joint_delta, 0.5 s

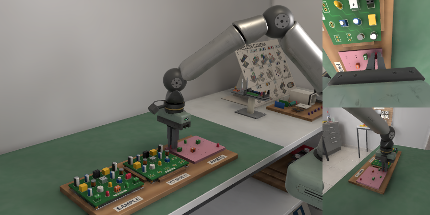R joints -35 38 13 90 -10 53 -38, 447 395 894, 0 -1 -100, 100 0 0, 6. Torso joints 477. Camera -306 1200 1397, 67 -67 -32, -70 -72 3

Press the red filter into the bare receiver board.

R497488503496503516503494
